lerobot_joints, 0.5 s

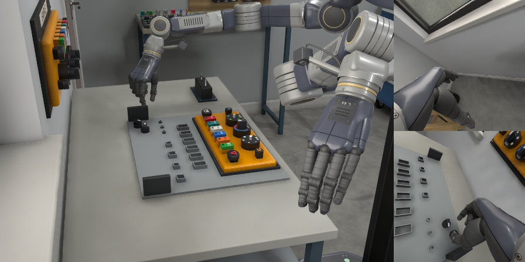R joints 40 82 -87 37 115 -64 -60, 660 -315 109, 0 1 -100, 65 76 0, 20, tips 15 22 124, 15 71 126, 6 43 74, -10 41 66, -21 39 60. L joints -1 82 58 91 -58 -93 -35, 473 505 282, 0 0 -100, -73 -68 0, 96, tips 15 12 123, 21 -106 124, 4 -106 125, -13 -107 122, -28 -104 102. Torso joints 608. Base. Camera 785 1051 673, -18 -88 -45, -98 21 -1
{"right_j1.pos": 40.1, "right_j2.pos": 82.5, "right_j3.pos": -87.2, "right_j4.pos": 37.4, "right_j5.pos": 115.2, "right_j6.pos": -64.5, "right_j7.pos": -60.5, "right_grip.pos": 20, "right_thumb_x.pos": 15.0, "right_thumb_y.pos": 22.3, "right_thumb_z.pos": 124.3, "right_index_x.pos": 15.1, "right_index_y.pos": 70.9, "right_index_z.pos": 125.8, "right_middle_x.pos": 6.1, "right_middle_y.pos": 43.1, "right_middle_z.pos": 73.9, "right_ring_x.pos": -10.0, "right_ring_y.pos": 40.5, "right_ring_z.pos": 65.6, "right_little_x.pos": -21.4, "right_little_y.pos": 38.7, "right_little_z.pos": 59.8, "left_j1.pos": -1.3, "left_j2.pos": 82.4, "left_j3.pos": 57.6, "left_j4.pos": 91.4, "left_j5.pos": -57.6, "left_j6.pos": -93.0, "left_j7.pos": -35.1, "left_grip.pos": 100, "left_thumb_x.pos": 15.1, "left_thumb_y.pos": 12.0, "left_thumb_z.pos": 123.1, "left_index_x.pos": 21.1, "left_index_y.pos": -105.7, "left_index_z.pos": 124.2, "left_middle_x.pos": 4.0, "left_middle_y.pos": -106.2, "left_middle_z.pos": 125.3, "left_ring_x.pos": -12.5, "left_ring_y.pos": -106.9, "left_ring_z.pos": 121.5, "left_little_x.pos": -28.1, "left_little_y.pos": -104.4, "left_little_z.pos": 102.2, "t1.pos": 607.6, "forward.pos": 0.0, "left.pos": 0.0, "turn_left.pos": 0.0}

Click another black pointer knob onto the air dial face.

{"right_j1.pos": 26.4, "right_j2.pos": 78.5, "right_j3.pos": -82.9, "right_j4.pos": 9.5, "right_j5.pos": 116.8, "right_j6.pos": -64.0, "right_j7.pos": -71.9, "right_grip.pos": 20, "right_thumb_x.pos": 15.0, "right_thumb_y.pos": 22.4, "right_thumb_z.pos": 124.3, "right_index_x.pos": 15.0, "right_index_y.pos": 70.4, "right_index_z.pos": 125.8, "right_middle_x.pos": 6.5, "right_middle_y.pos": 43.7, "right_middle_z.pos": 73.8, "right_ring_x.pos": -10.0, "right_ring_y.pos": 40.5, "right_ring_z.pos": 64.9, "right_little_x.pos": -20.7, "right_little_y.pos": 39.1, "right_little_z.pos": 60.0, "left_j1.pos": -1.3, "left_j2.pos": 82.3, "left_j3.pos": 57.6, "left_j4.pos": 91.6, "left_j5.pos": -57.6, "left_j6.pos": -93.1, "left_j7.pos": -35.2, "left_grip.pos": 100, "left_thumb_x.pos": 15.1, "left_thumb_y.pos": 12.0, "left_thumb_z.pos": 123.1, "left_index_x.pos": 21.1, "left_index_y.pos": -105.7, "left_index_z.pos": 124.2, "left_middle_x.pos": 4.0, "left_middle_y.pos": -106.2, "left_middle_z.pos": 125.3, "left_ring_x.pos": -12.5, "left_ring_y.pos": -106.9, "left_ring_z.pos": 121.5, "left_little_x.pos": -28.1, "left_little_y.pos": -104.4, "left_little_z.pos": 102.2, "t1.pos": 608.2, "forward.pos": 0.0, "left.pos": 0.0, "turn_left.pos": 0.0}
